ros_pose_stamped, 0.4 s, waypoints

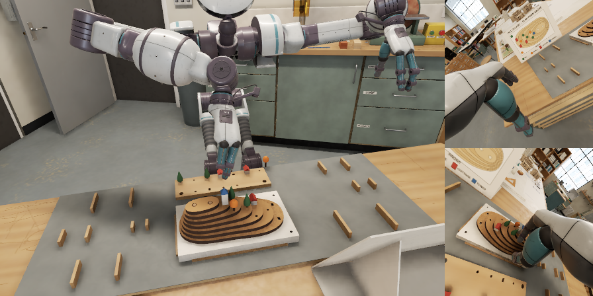R 819 -129 922, 1 -17 -99, 100 -9 3, 17, tips 21 32 153, 23 84 155, 9 55 93. L 605 474 1041, 0 0 -100, -100 0 0, 119, tips 21 14 152, 30 -130 154, 6 -130 154. Base. Camera 1501 -213 1393, -85 10 -51, 15 99 -6
right_pose: {position: {x: 0.8192, y: -0.1293, z: 0.9221}, orientation: {x: 0.737, y: 0.671, z: -0.053, w: 0.067}}
right_gripper: {position: 0.0172}
right_thumb: {thumb_x: 0.0209, thumb_y: 0.0318, thumb_z: 0.1534}
right_index: {index_x: 0.0229, index_y: 0.0842, index_z: 0.1548}
right_middle: {middle_x: 0.0086, middle_y: 0.0546, middle_z: 0.0928}
left_pose: {position: {x: 0.6047, y: 0.4738, z: 1.0411}, orientation: {x: -0.706, y: 0.708, z: 0.000, w: 0.002}}
left_gripper: {position: 0.1190}
left_thumb: {thumb_x: 0.0214, thumb_y: 0.0135, thumb_z: 0.1519}
left_index: {index_x: 0.0299, index_y: -0.1296, index_z: 0.1536}
left_middle: {middle_x: 0.0058, middle_y: -0.1301, middle_z: 0.1545}
base: {forward: 0.0000, left: 0.0000, turn_left: 0.000}

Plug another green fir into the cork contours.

right_pose: {position: {x: 0.6905, y: -0.1870, z: 0.8655}, orientation: {x: 0.786, y: 0.612, z: -0.068, w: 0.054}}
right_gripper: {position: 0.0177}
right_thumb: {thumb_x: 0.0211, thumb_y: 0.0314, thumb_z: 0.1534}
right_index: {index_x: 0.0229, index_y: 0.0841, index_z: 0.1548}
right_middle: {middle_x: 0.0086, middle_y: 0.0547, middle_z: 0.0931}
left_pose: {position: {x: 0.6047, y: 0.4742, z: 1.0410}, orientation: {x: -0.707, y: 0.708, z: 0.001, w: 0.002}}
base: {forward: 0.0001, left: 0.0000, turn_left: 0.000}
